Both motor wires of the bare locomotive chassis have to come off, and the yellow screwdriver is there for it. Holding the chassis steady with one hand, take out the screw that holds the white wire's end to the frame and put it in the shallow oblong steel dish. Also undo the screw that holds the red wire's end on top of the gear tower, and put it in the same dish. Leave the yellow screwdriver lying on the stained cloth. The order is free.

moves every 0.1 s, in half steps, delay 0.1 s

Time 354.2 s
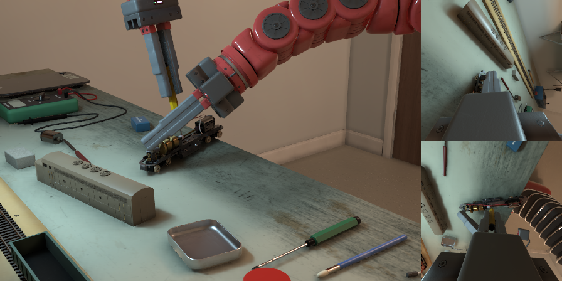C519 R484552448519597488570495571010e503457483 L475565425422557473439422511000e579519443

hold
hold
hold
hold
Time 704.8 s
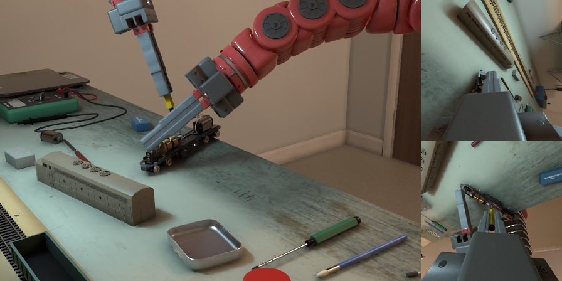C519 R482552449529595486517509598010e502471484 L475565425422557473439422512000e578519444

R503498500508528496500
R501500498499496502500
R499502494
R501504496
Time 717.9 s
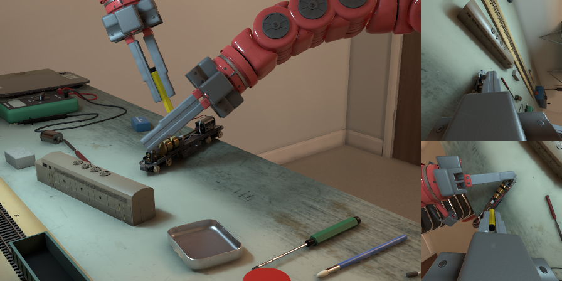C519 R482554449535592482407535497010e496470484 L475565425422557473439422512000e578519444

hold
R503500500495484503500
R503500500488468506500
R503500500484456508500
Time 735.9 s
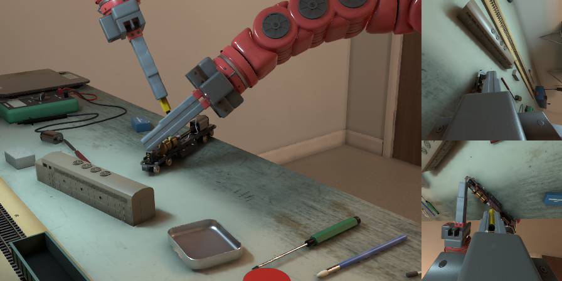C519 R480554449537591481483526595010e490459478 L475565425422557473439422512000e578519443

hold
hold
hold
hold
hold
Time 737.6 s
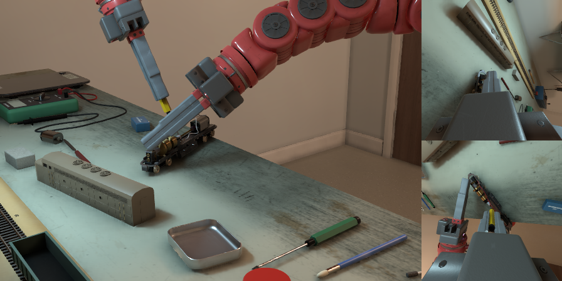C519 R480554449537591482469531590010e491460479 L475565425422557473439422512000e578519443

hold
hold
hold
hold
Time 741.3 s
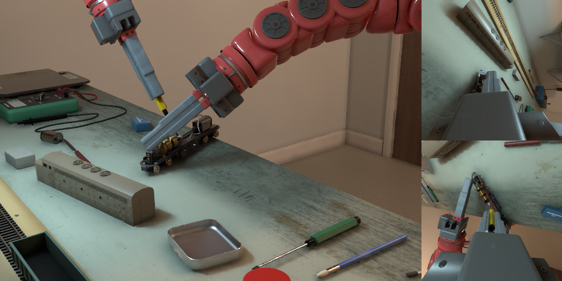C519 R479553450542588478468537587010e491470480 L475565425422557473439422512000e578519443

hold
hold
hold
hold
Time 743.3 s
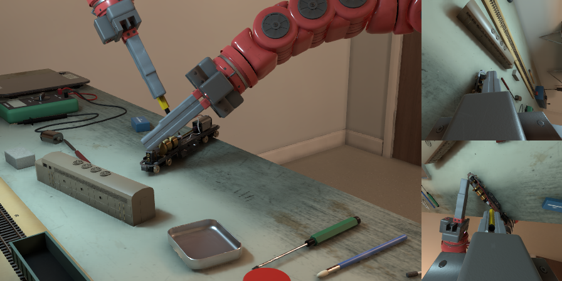C519 R479553450541589479477532592010e496479479 L475565425422557473439422512000e578519443

hold
hold
R503498500
hold
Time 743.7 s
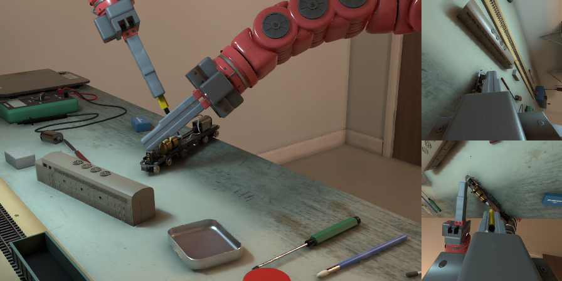C519 R479553450541589479483530594010e497480479 L475565425422557473439422512000e578519443

hold
hold
hold
R500498500
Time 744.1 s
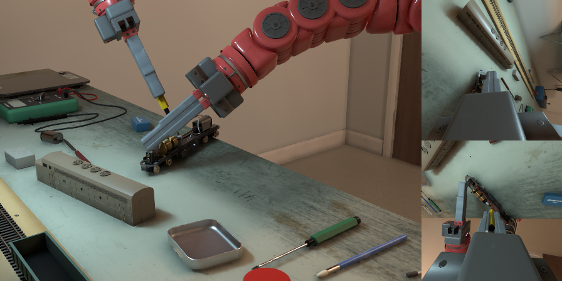C519 R479553450541589479483529594010e497480479 L475565425422557473439422512000e578519444

hold
hold
hold
hold
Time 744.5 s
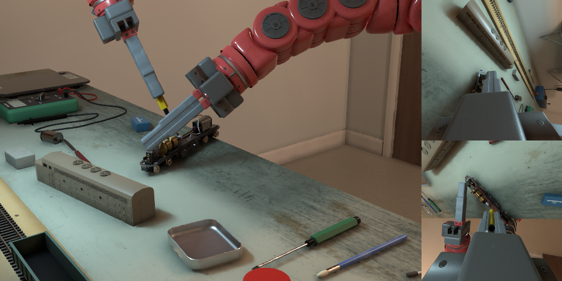C519 R479553450541589479483529594010e497480479 L475565425422557473439422512000e578519444

R505498497
R508500493
R509500492
R508500493
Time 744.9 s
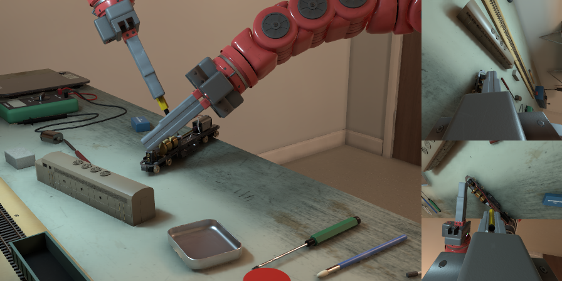C519 R479553450541589479483529594010e497480479 L475565425422557473439422512000e578519444

R507500495
hold
hold
hold
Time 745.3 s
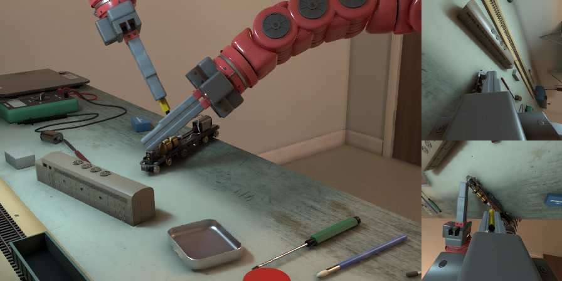C519 R480554449541589479483529594010e498481479 L475565425422557473439422512000e578519444

hold
R504498501
hold
R506498499
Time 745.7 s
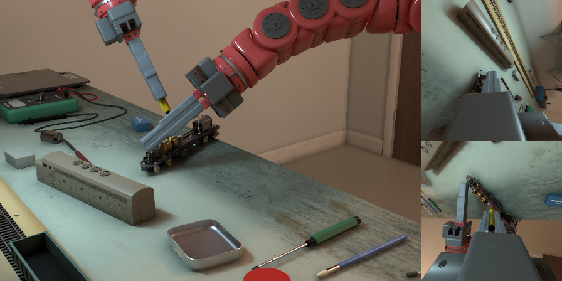C519 R480554449541589479483529594010e498481479 L475565425422557473439422512000e578519444

hold
hold
hold
hold
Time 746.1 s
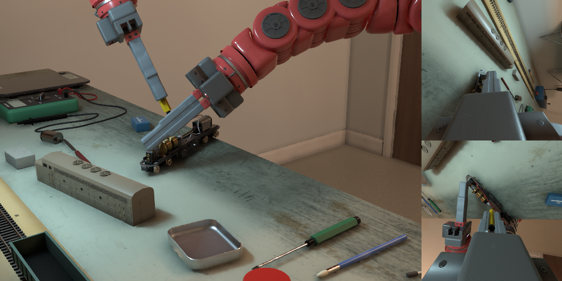C519 R480554449541589479483529594010e498482479 L475565425422557473439422512000e578519444

R504498501
R504500501
hold
R503498500
hold
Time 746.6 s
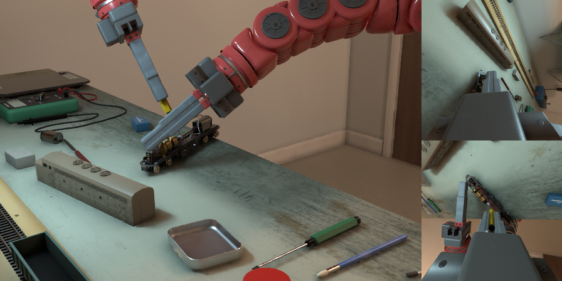C519 R480554449541589479483529594010e498482479 L475565425422557473439422512000e578519444

hold
hold
R503498500
R503500500
hold
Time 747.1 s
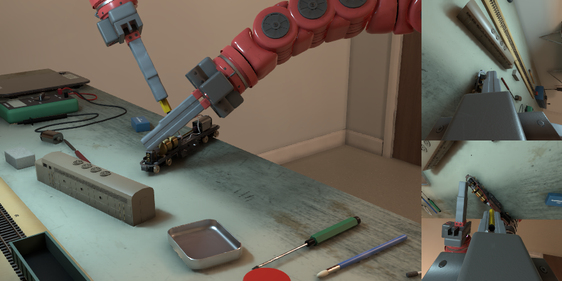C519 R480554449541589479483529594010e498482479 L475565425422557473439422512000e578519444

hold
hold
hold
hold
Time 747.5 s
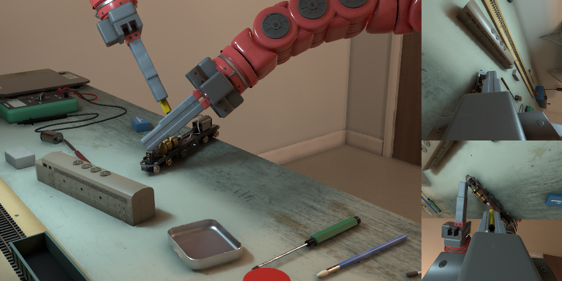C519 R480554449541589479483530594010e498482479 L475565425422557473439422512000e578519443

hold
hold
hold
hold
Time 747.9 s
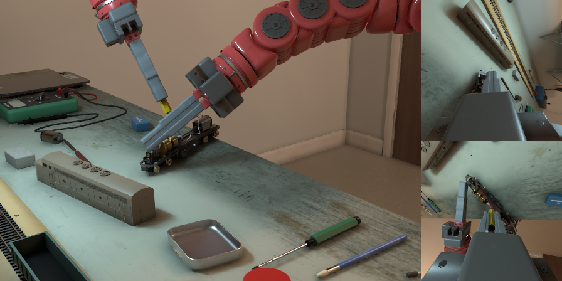C519 R480554449541589479483530594010e498482479 L475565425422557473439422512000e578519443

hold
hold
hold
hold
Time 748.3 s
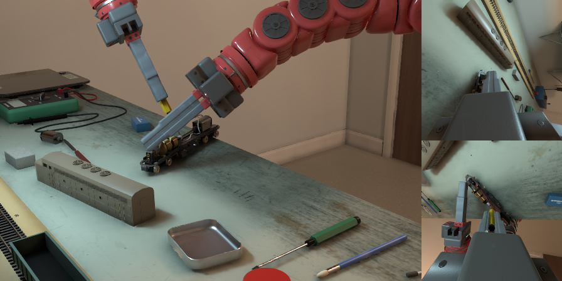C519 R480554449541589479483530594010e498482479 L475565425422557473439422512000e578519443

hold
hold
R501500498496492502500
R501500498491480505500
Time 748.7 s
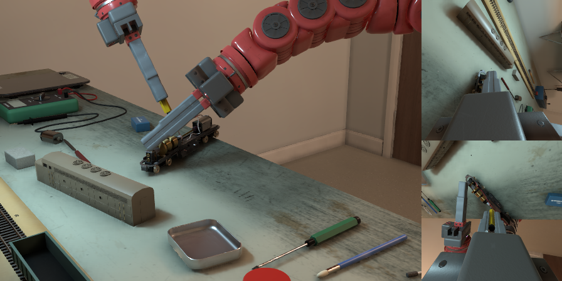C519 R480554449541589479483530594010e498482479 L475565425422557473439422512000e578519443

R501500498487472507500
R503500500485470509500
R503500500489478507500
hold
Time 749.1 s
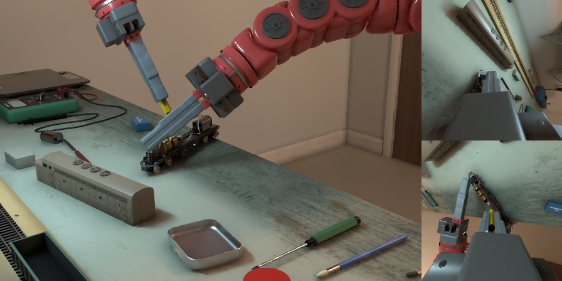C519 R480554449541589479471534589010e497481479 L475565425422557473439422512000e578519443

hold
hold
hold
R503500500495490503500
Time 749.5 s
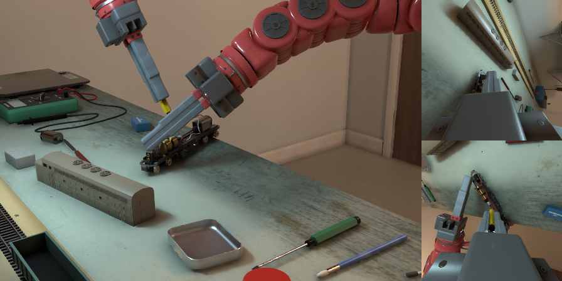C519 R480554449541589479465536587010e498481479 L475565425422557473439422512000e578519443

R501500498491480505500
R501500498487470507500
R502498497488470509500
R503500500489478507500
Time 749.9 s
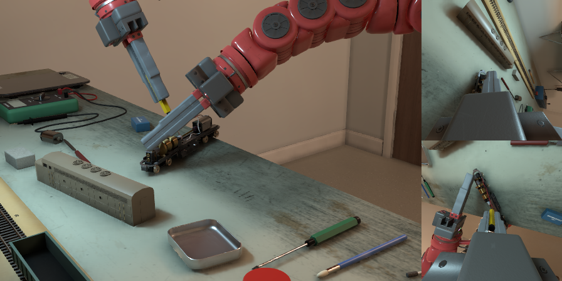C519 R480554450541589479457539582010e497481479 L475565425422557473439422512000e578519443

R503500500
hold
hold
hold
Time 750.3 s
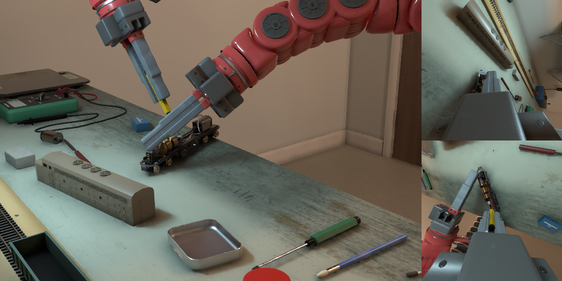C519 R480554450541589479449541575010e498482479 L475565425422557473439422512000e578519443

hold
R502498497502500501500
R501496498
R500494500
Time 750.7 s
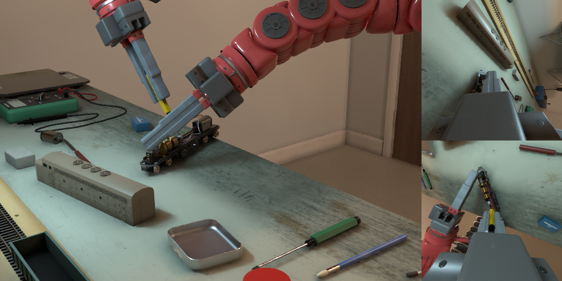C519 R480554449541589479449541575010e498481479 L475565425422557473439422512000e578519443

R497490500
R495488503
hold
hold
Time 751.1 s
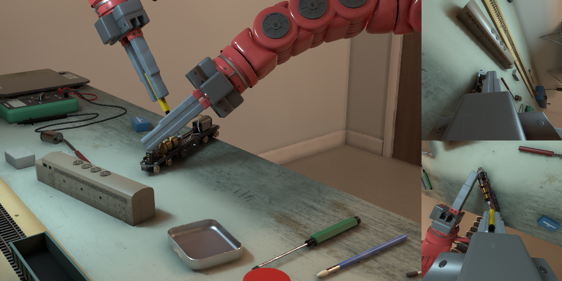C519 R480554450541589480449541575010e497481479 L475565425422557473439422512000e578519443

hold
hold
R506504502503498502500e500500503
R508502499505498507500e509502507
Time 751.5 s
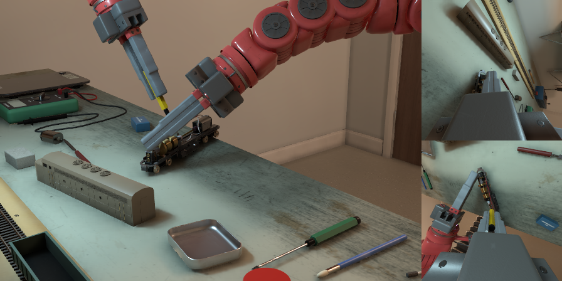C519 R479553450541589480449541576010e497480479 L475565425422557473439422512000e578519444

R510494497504500511500e520506510
R507488495505500514500e533508500
R511488493505500517500e539510490
R509490492506500515500e539506482
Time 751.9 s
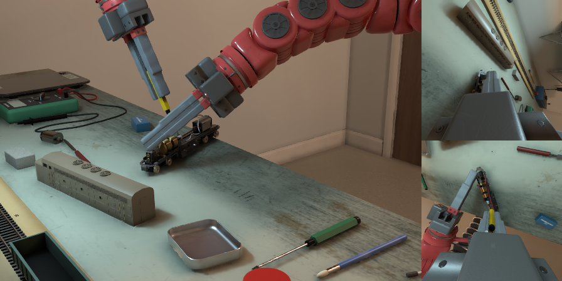C519 R480553450535592483446535576010e500482480 L475565425422557473439422512000e578519443

R509492495506502512500e532502485
R505492497504502508500e517496491 L503500500
hold
R503496500
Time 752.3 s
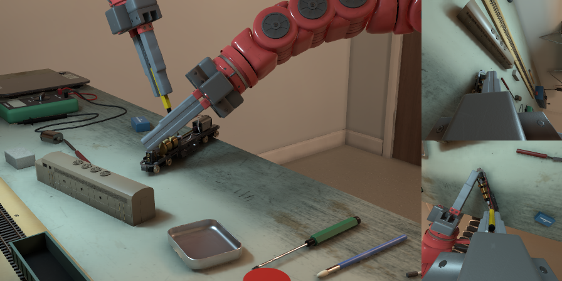C519 R481552449529595485444529578010e506483477 L475565425422557473439422512000e578519444

hold
hold
hold
Re491488508
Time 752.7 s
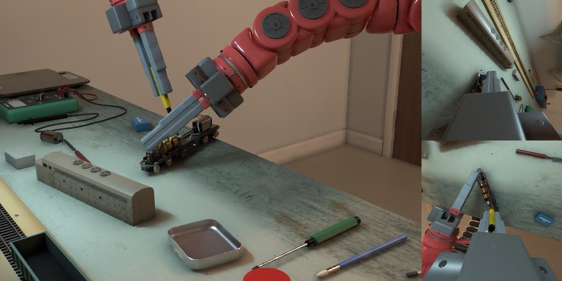C519 R481552449529595485444529578010e507483477 L475565425422557473439422512000e578519444

Re488478516
Re487470523
R503496500e480464525
Re479460527
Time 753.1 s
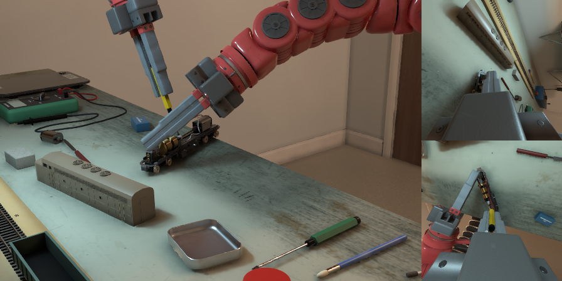C519 R481552449529595486444529578010e506481479 L475565425422557473439422512000e578519444

Re473458525
Re476456521
R504496501e476454517
Re474454510
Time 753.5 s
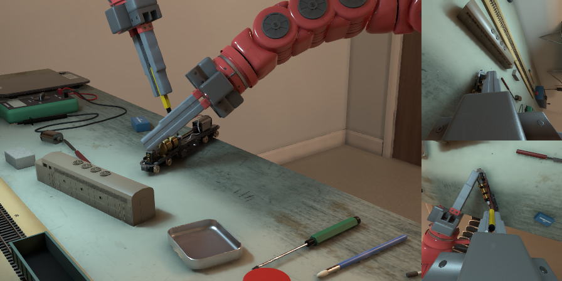C519 R481552449529595486444529578010e502474483 L475565425422557473439422512000e578519443

Re478454503
Re475452496
Re480456490
Re481458482 Le497500498
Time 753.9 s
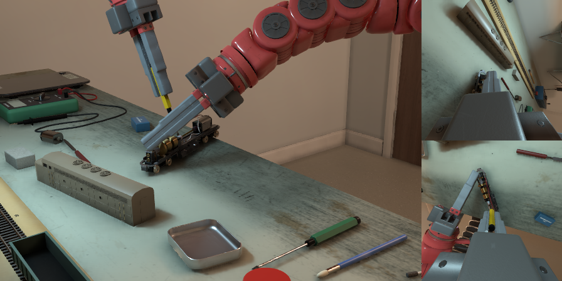C519 R481552449529595485444529578010e498464484 L475565425422557473439422512000e578519443

R502498501e483462479 Le495500496
Re483462476
Re485468470
Re485466470
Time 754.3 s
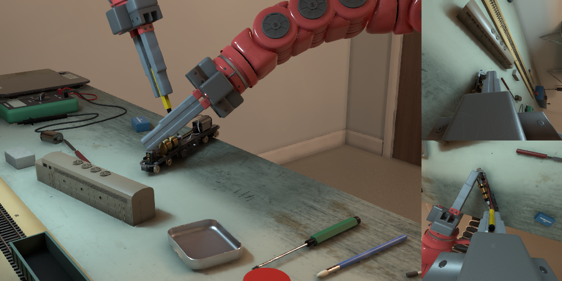C519 R481552449529595485444529578010e496459482 L475565425422557473439422512000e578519443

Re486472469
Re486468469
Re489480471
Re490480474
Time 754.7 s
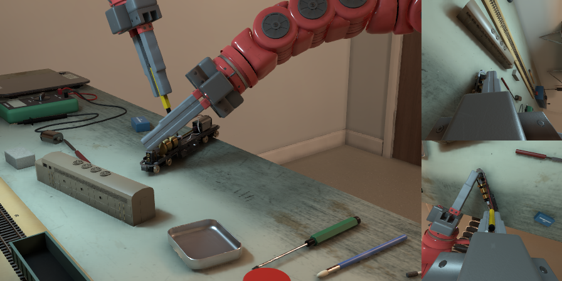C519 R481552449529595485444529578010e494454478 L475565425422557473439422512000e578519443

hold
Re492486478 Le497496498
R503498500
Re493490479
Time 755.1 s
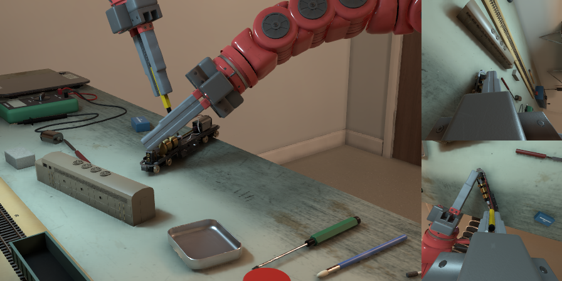C519 R481552449529595485444529578010e492450474 L475565425422557473439422512000e578519443

hold
hold
Re497500488
hold
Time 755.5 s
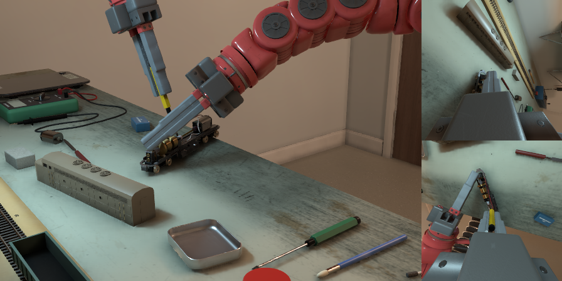C519 R481552449528595485444529578010e491449472 L475565425422557473439422512000e578519444

hold
Re504502485
R503496500e505504487 Le497500498
Re508506486
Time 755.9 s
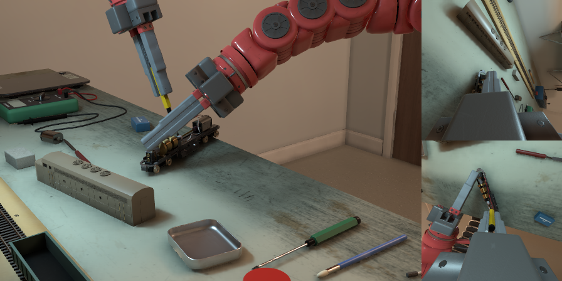C519 R481552449529595485444529578010e491448471 L475565425422557473439422512000e578519443

hold
R506498499e515512484
Re518514484
R503500500 Le496496499
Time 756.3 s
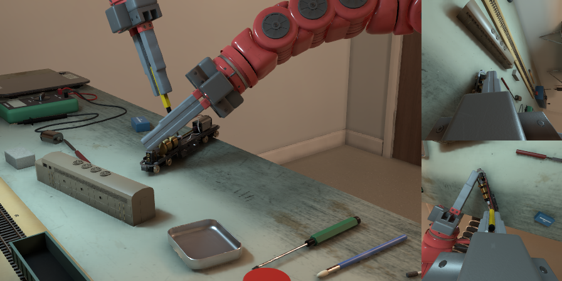C519 R481552449529595485444529578010e492449469 L475565425422557473439422512000e578519443

Re517518485 L503500500
Re520520485
Re521520483
R504498501
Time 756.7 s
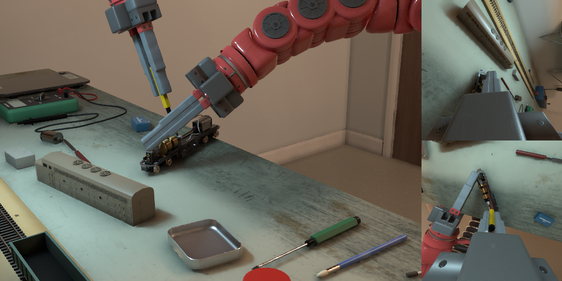C519 R481552449529595485444529578010e495451467 L475565425422557473439422512000e578519444

R503492500502502501500
R500494500511532496500e511512489
R500494497523570490500
R501496498532604485500
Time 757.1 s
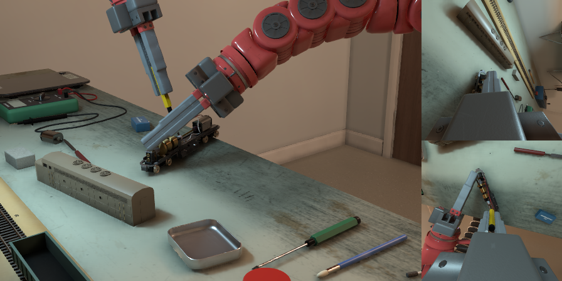C519 R481552449529595485451527583010e497452466 L475565425422557473439422512000e578519444

R507496498536620483500
R503498500538626481500
R502498501538626481500
R502500501539628480500
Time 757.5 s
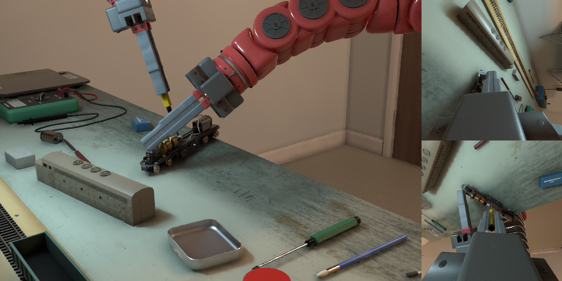C519 R481552449528595486515510598010e500454464 L475565425422557473439422512000e578519444

R504498498538628481500
R501496498538628481500
R501496498538628481500e500506500
R502498501539628480500
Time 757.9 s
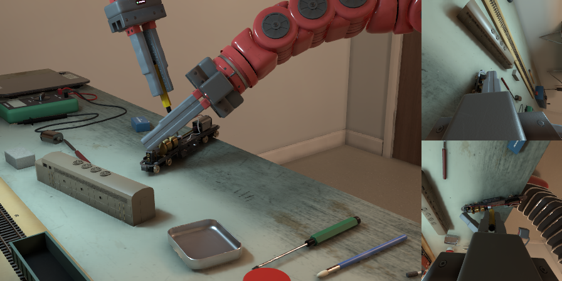C519 R481552449528595485576487563010e502457463 L475565425422557473439422512000e578519444

R502498501539628480500
R502498501539628480500
R503498500539628480500
R506498499539628482500
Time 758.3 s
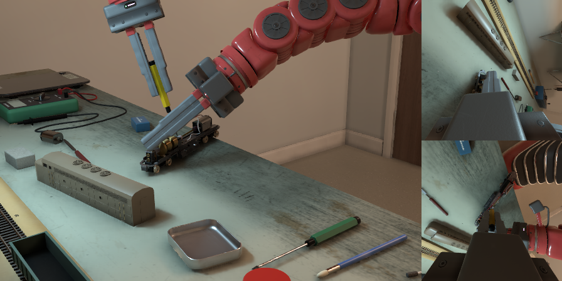C519 R481552449529595485595470494010e502458463 L475565425422557473439422512000e578519444

R503498500539628482500
R503496500539628482500
R502498501538626481500
R500498500530596485500
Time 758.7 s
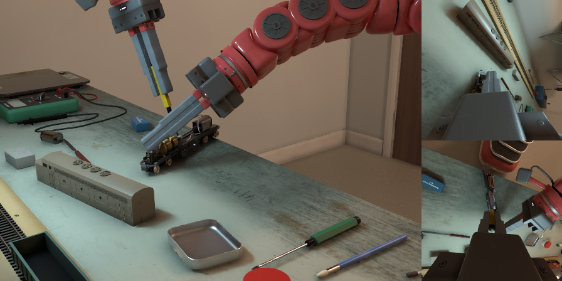C519 R481552449528595486562470427010e503459463 L475565425422557473439422512000e578519444

hold
R503496500507524498500
R503496500
hold
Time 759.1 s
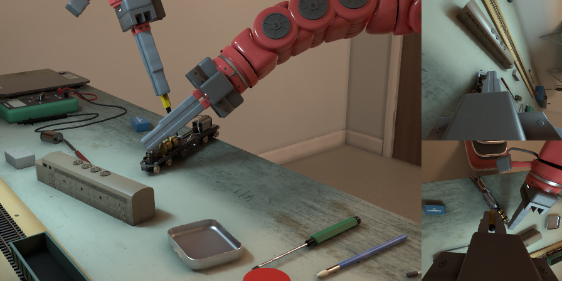C519 R481552449528595486533476409010e503459463 L475565425422557473439422512000e578519444

hold
hold
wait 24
R502498501488460506500
R501498498476418511500
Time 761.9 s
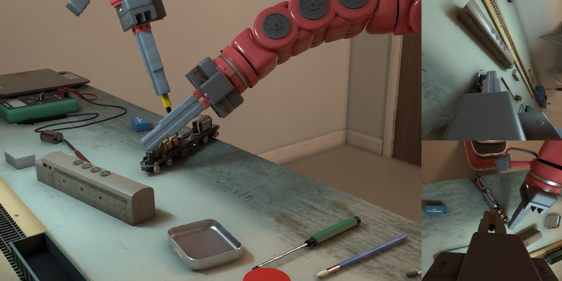C519 R481552449528595485533476409010e503459463 L475565425422557473439422512000e578519444

R503496500466386517500
R503496500462374519500
R503496500461370520500
R504498501461370520500e497500500
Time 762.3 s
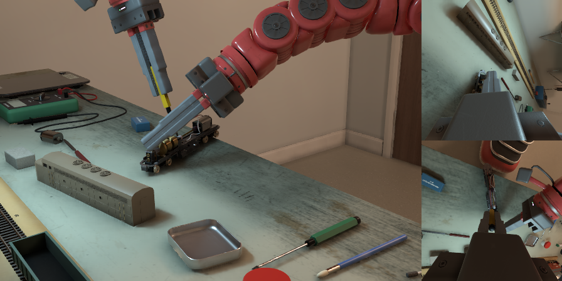C519 R481552448528595486575469442010e503458463 L475565425422557473439422512000e578519444

R503498502460370519500
R504498501460368519500
R504498501460368519500
R504496498461368520500
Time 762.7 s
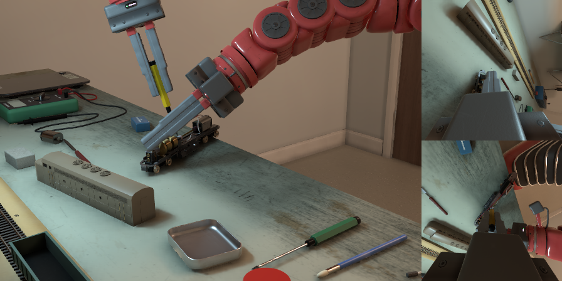C519 R481552449529595485595473514010e502458463 L475565425422557473439422512000e578518444

R504496501461370520500
R504498501462376519500
R503496500473410515500
R500496500485448509500
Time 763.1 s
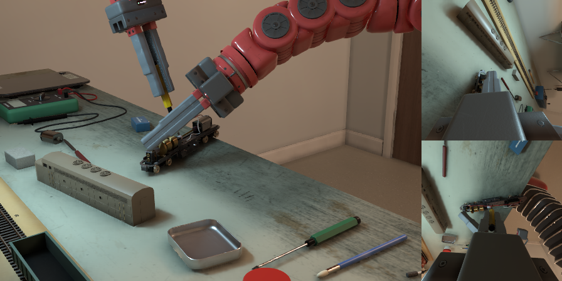C519 R481552449529595485561493579010e501456464 L475565425422557473439422512000e578518444

hold
hold
hold
hold
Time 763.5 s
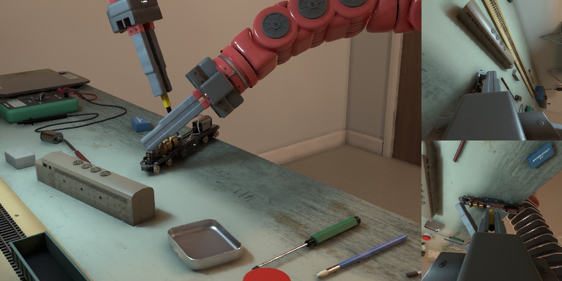C519 R481552449529595486542501591010e500455464 L475565425422557473439422512000e578518444

R507500498
R511502496
R511502496
hold
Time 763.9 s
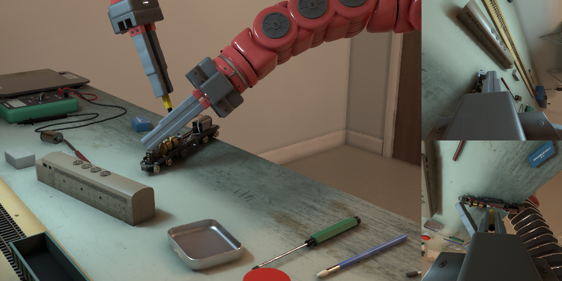C519 R482552448529595486542501591010e500455463 L475565425422557473439422512000e578518444

R504500498
hold
hold
hold
